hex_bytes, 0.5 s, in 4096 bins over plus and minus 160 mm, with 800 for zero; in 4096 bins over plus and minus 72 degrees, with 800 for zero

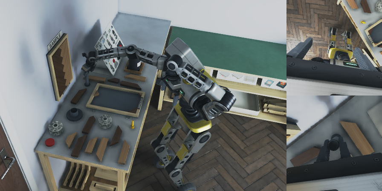R -352 1389 1697, -31 93 21, 57 0 82, 24. L 193 971 1039, 0 100 0, -43 0 90, 110. Base. Camera 1506, 4 68 73, 100 -6 0

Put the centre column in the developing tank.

89E84862F7FA7FF80DD67800800800800800800000800800800
